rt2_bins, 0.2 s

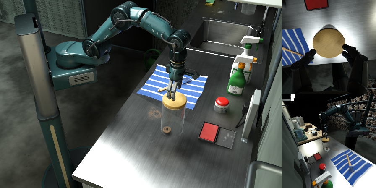R 403 -404 216, 1 -1 -100, -76 -65 0, 63, tips 0 -39 122, 10 39 124, -10 38 123. Camera -55 -1186 918, 29 73 -62, 93 -37 0

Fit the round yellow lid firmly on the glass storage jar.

0 128 128 130 128 127 128 89 128 126 128 128 130 128 128 130 128
